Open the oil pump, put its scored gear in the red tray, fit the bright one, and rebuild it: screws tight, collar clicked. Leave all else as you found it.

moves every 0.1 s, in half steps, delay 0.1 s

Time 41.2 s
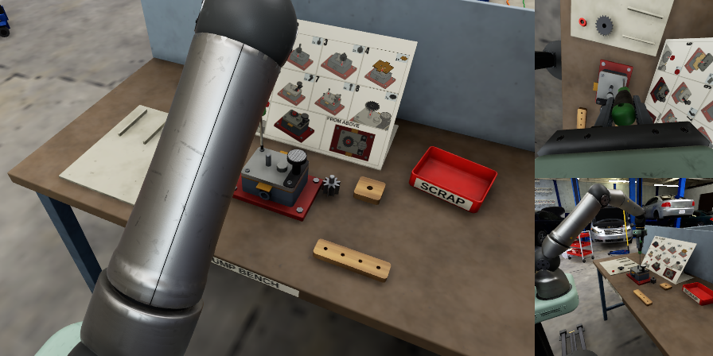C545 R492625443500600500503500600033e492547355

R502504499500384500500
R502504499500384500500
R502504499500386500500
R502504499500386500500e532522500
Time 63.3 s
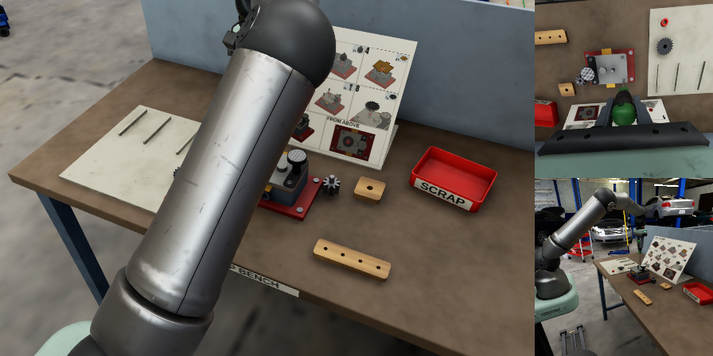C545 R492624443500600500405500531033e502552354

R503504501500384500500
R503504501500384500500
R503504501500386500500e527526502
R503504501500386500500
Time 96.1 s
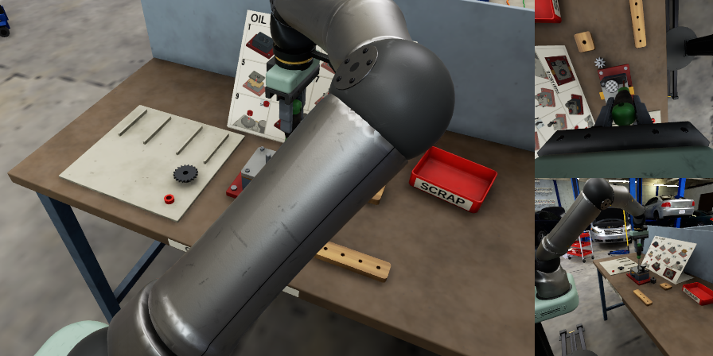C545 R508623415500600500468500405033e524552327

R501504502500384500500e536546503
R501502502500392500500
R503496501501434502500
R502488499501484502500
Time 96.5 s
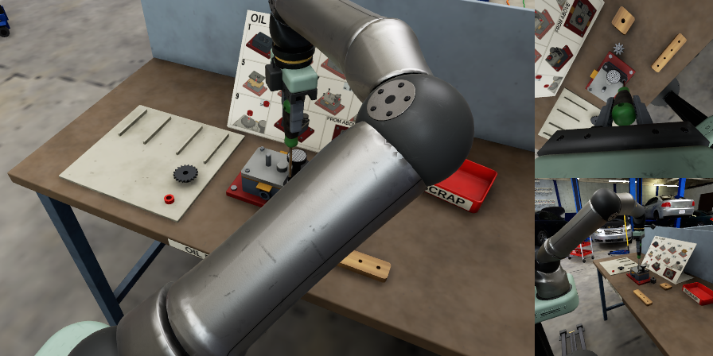C545 R508623416500600500535500406033e529558328

R501488497500542500500
R499494498500588500500e479468495
R500498500500608500500
R501500497500612500500e469464497
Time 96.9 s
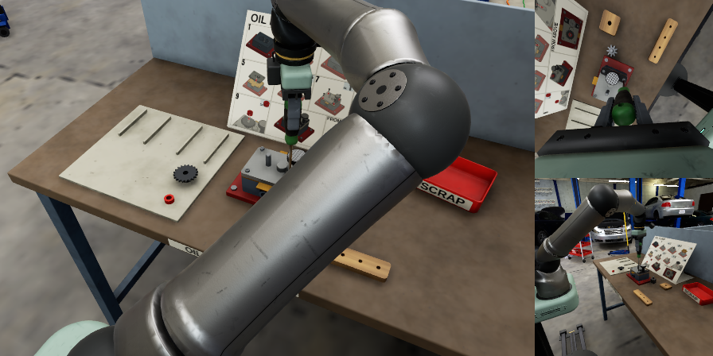C545 R508622416500600500494500400032e527555327

R499500498500612500500
R497500499500612500500e466464501
R498498501500612500500
R500500500500612500500
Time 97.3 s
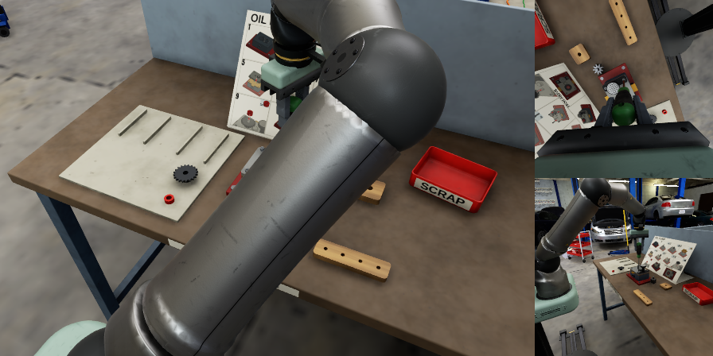C545 R508622415500600500415500448032e517545327

R497498499500612500500e462472502
R497498499500612500500
R500500500500612500500
R498500501500612500500e464476508
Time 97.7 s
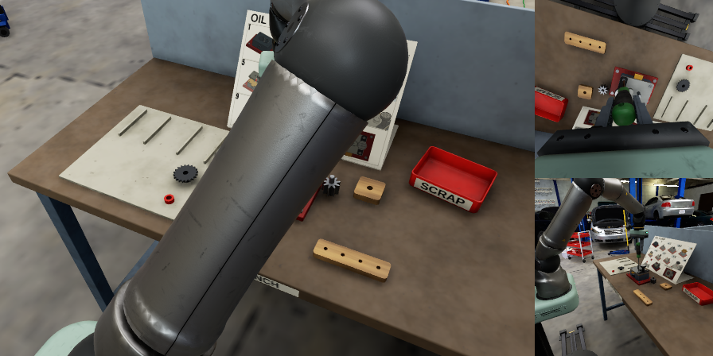C545 R507622415500600500402500520033e511540328

R498500501500612500500
R501500502500612500500
R499498503500612500500e466486507
R498498501500610500500
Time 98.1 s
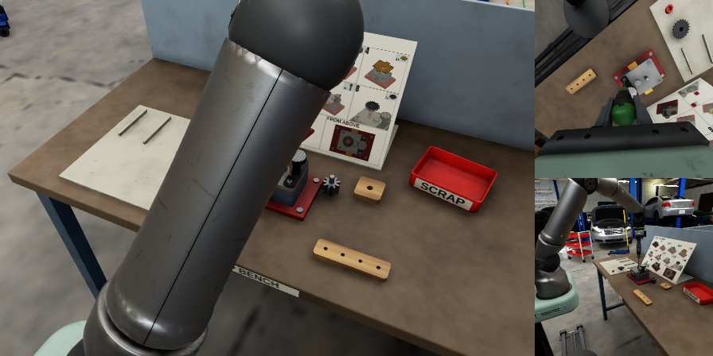C545 R507622416500600500451500587032e502535330

R500500500500612500500
R501500502500612500500e472490507
R501500502500612500500
R500500500500612500500
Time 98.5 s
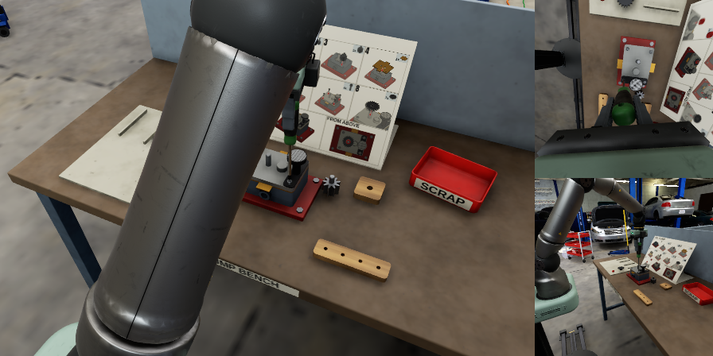C545 R507622416500600500544500590032e494532332

R500500500502612499500
R501502502500604500500e481494505
R501506502500564500500
R500512500
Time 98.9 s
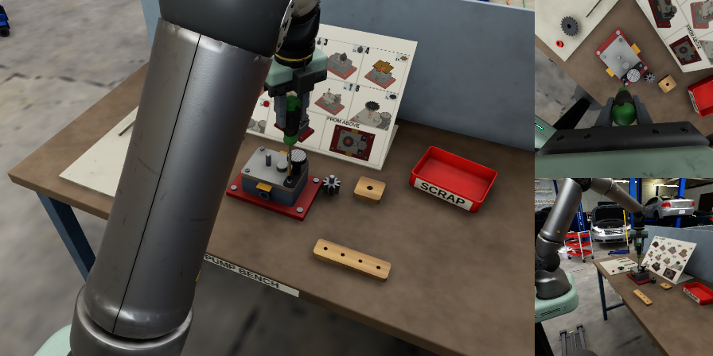C545 R507622416500600500591500542033e490531333

hold
R500504500500500500500
hold
hold
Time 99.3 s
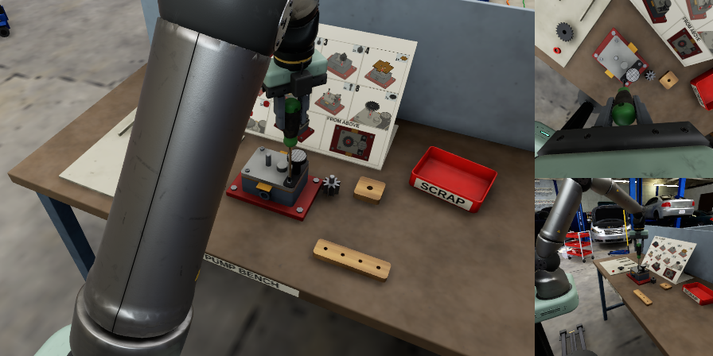C545 R507623416500600500592500539033e489531334

R500504500500452500500
R499504498500404500500
R499504498500388500500e531510492
R499504498500386500500
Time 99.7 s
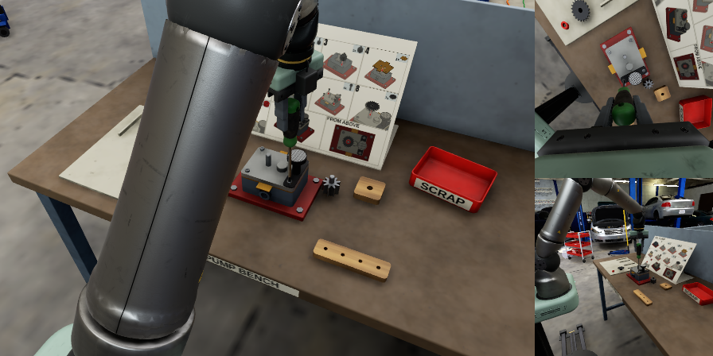C545 R507623416500600500566500575033e491531333

R502504499498386501500
R502504499500386500500e536514492
R501504497500386500500
R503504497500384500500
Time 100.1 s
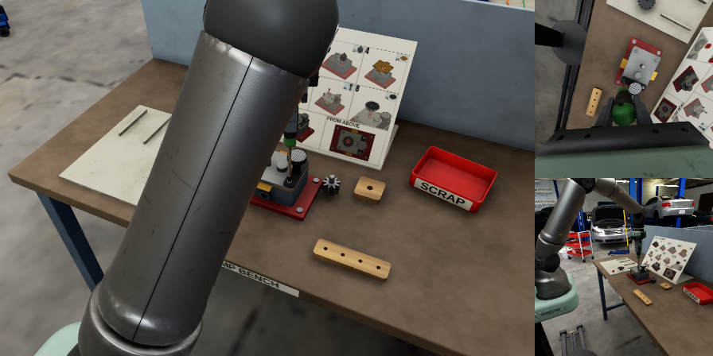C545 R507623416500600500487500599033e498534331

R502504499500384500500e538518494
R502504499500386500500
R504504499500386500500e543524494
R502504499500386500500
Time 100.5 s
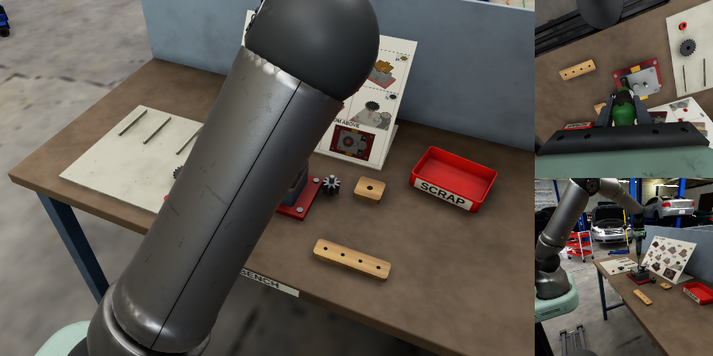C545 R507623415500600500416500555033e505537329

R504504500500386500500
R503504501500384500500e546532497
R503504501500384500500
R503504501500386500500
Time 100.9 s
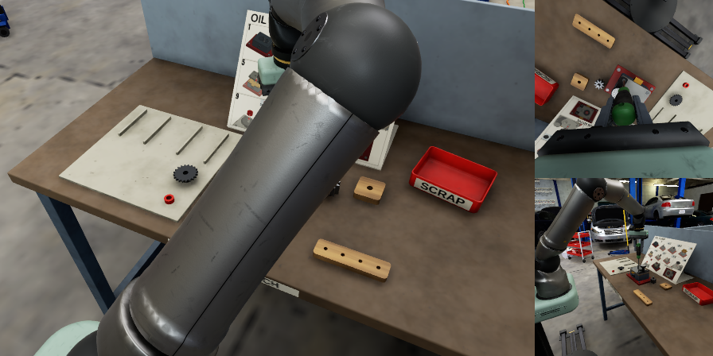C545 R507623415500600500404500472033e514542328

R503504501500386500500e542540498
R503504501500386500500
R503504501501386502500
R503504501501386502500e539544502
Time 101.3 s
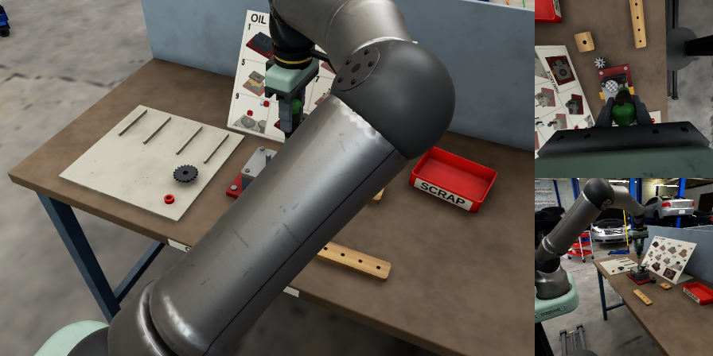C545 R507623415500600500458500409033e522550328

R501504502500384500500
R503502501500392500500
R503496501501434502500e520528501
R503488501501484502500
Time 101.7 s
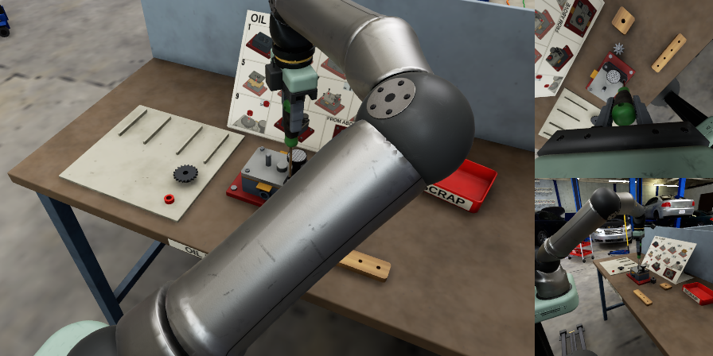C545 R508623416501600500535500406033e529558328

R500488500500542500500
R499494498500588500500e477466496
R499500498500608500500
R501500497500612500500e468462495
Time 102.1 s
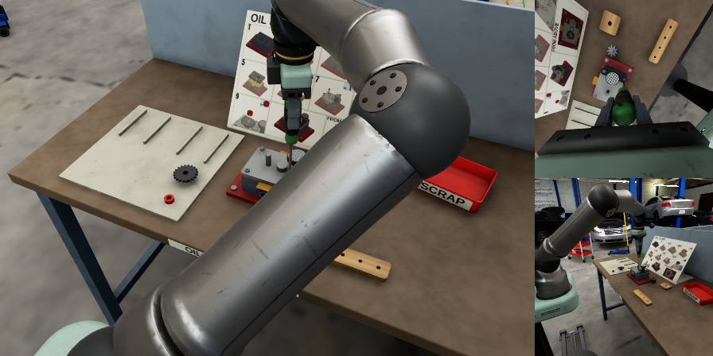C545 R508622416500600500494500400032e527555328

R499498498500612500500
R499500498500612500500e465464499
R497500499500612500500
R497498499500612500500e462468502
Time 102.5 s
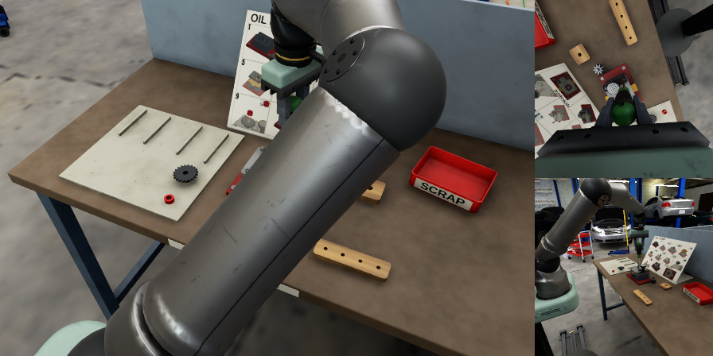C545 R508622415500600500421500439032e520547327

R498498501500612500500
R500500500500612500500
R500500500500612500500e464474506
R498500501500612500500
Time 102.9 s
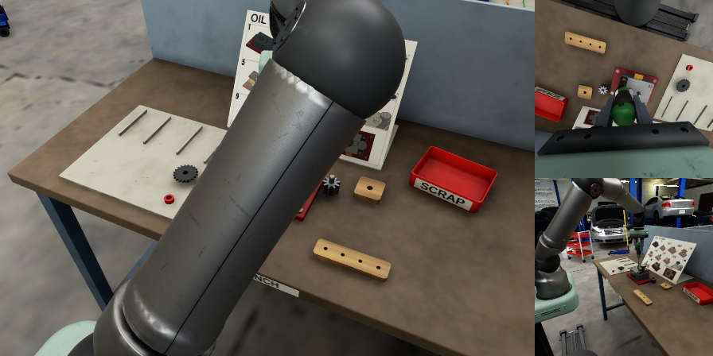C545 R507622415500600500402500520032e510540328

R498500501500612500500
R498498501500612500500e465482505
R498498501500612500500
R501500502500612500500
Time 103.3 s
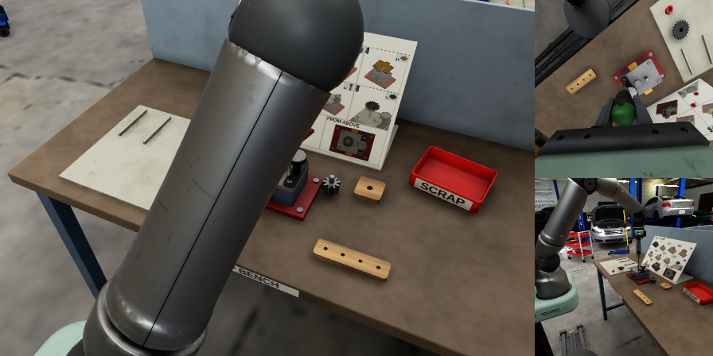C545 R507622415500600500451500587032e502535329

R499500503500612500500e471488507
R501500502502612499500
R503500501502612499500
R498500501500612500500e475492508
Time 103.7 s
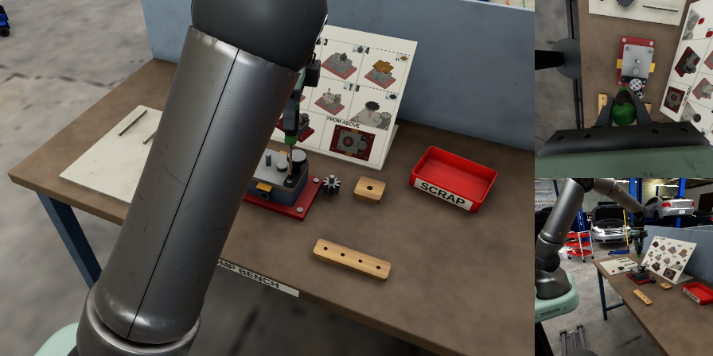C545 R507622416500600500534500594032e495533331

R500500500500610500500
R503500501500604500500
R500506500500566500500
R500512500
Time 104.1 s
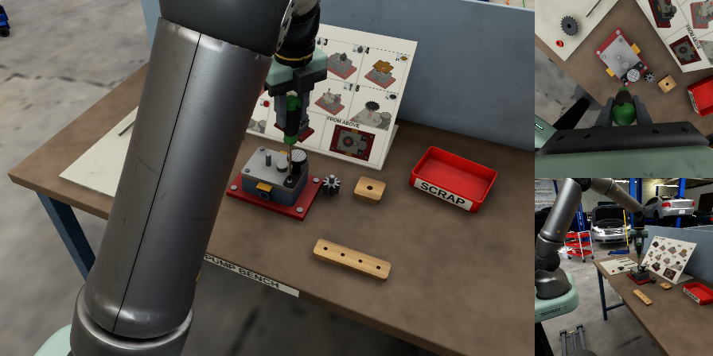C545 R507622416500600500591500542032e490531333

R502510499
hold
hold
R500504500500452500500e516506496
R497504499500402500500
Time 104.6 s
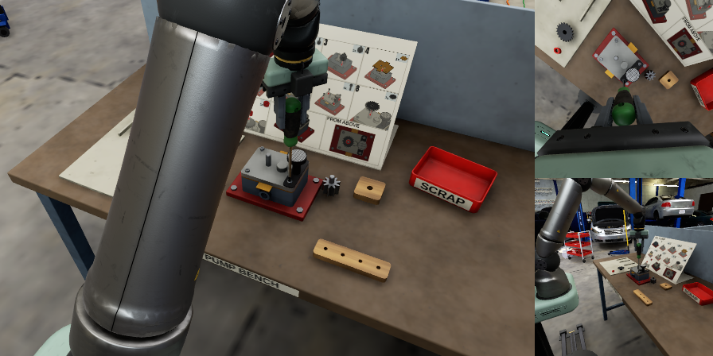C545 R507623416500600500590500543033e490531333

R499504498500386500500
R499504498500384500500e533510491
R502504499500384500500
R502504499500384500500
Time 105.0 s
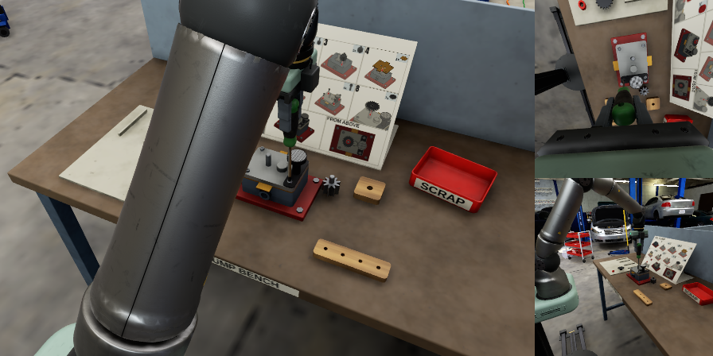C545 R507623416500600500538500593033e495532332

R502504499500382500500e536516492
R502504499500382500500
R504504499500384500500e542520492
R502504499500384500500
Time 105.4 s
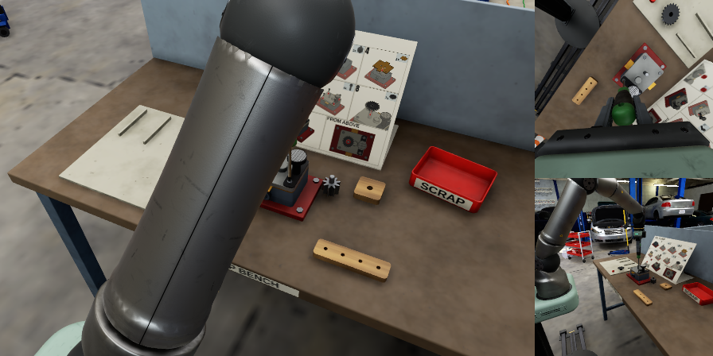C545 R507623415500600500453500588033e502535330

R502504499500384500500
R502504499500384500500e543526494
R502504499500382500500
R504504500500382500500
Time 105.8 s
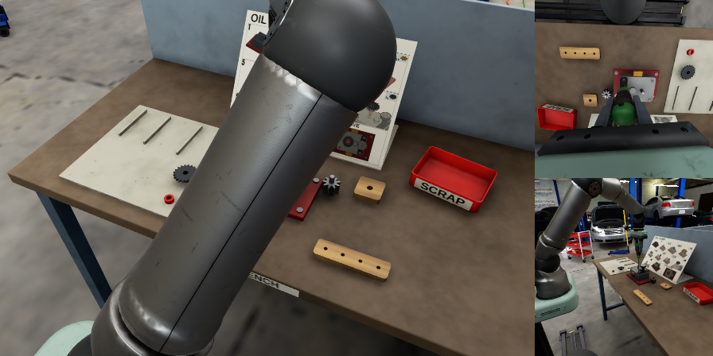C545 R507623415500600500401500510033e512541328

R504504500500384500500e545536495
R503504501500384500500
R503504501501384502500
R503504501500382500500e543542500
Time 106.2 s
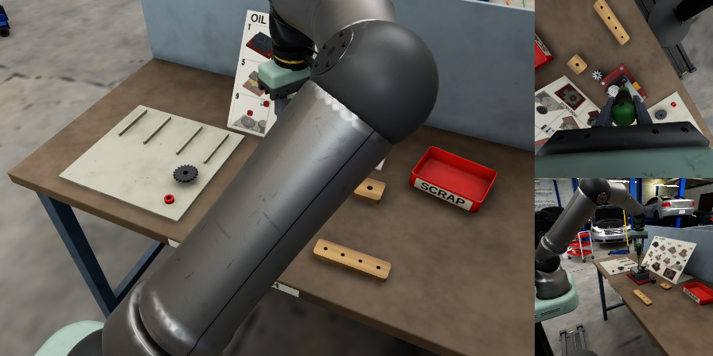C545 R507623415500600500421500439033e519547327

R503504501500382500500
R503504501501384502500
R501504502501384502500e534546504
R501502502500392500500
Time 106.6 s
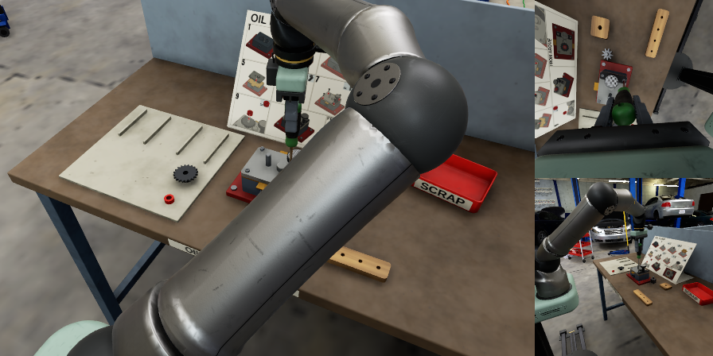C545 R508623415500600500497500400033e527555328

R501496502500432500500
R500488500500482500500
R502484499500542500500e492486497
R502488499500588500500e481470495
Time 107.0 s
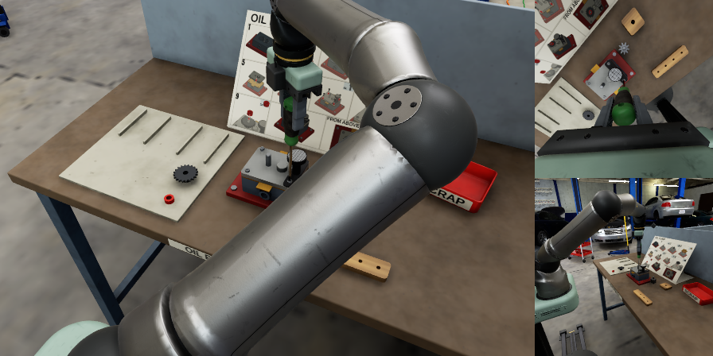C545 R508622416500600500545500410033e530559328

R497490499500606500500e472462494
R492490501500610500500e464458497
R489492504500610500500e461460500
R483494507500610500500e459462505
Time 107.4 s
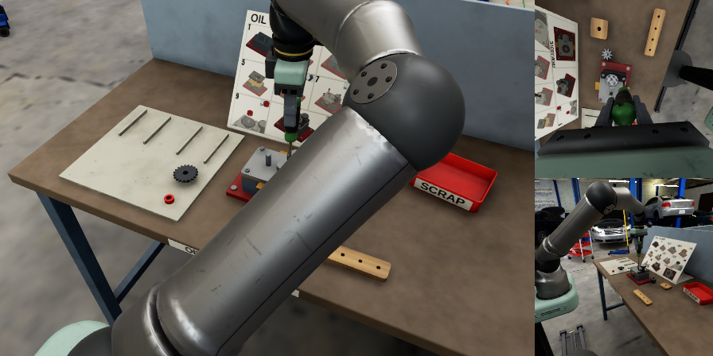C545 R507620416500600500472500404032e524552327

R478494509500610500500e456464509
R474494510500610500500e455464511
R473496513500610500500e454468514
R471498514500610500500e452472515
